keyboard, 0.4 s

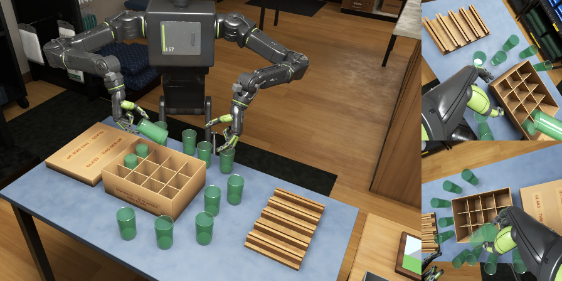R -219 739 1079, 82 57 -8, -54 70 -47, 28, tips 15 17 124, 14 75 125, 6 45 63, -10 41 57, -22 41 51. L 38 775 1063, -80 59 -7, -48 -58 65, 76, tips 15 -1 125, 24 -92 126, 6 -92 125, -10 -41 66, -21 -39 59. Base. Camera 981, 2 60 80, 100 -3 0

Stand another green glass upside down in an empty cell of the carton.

R> a49 f9 s47 i5 e4 j30 x15 L> d54 f39 s60 i6 q5 l29 x1
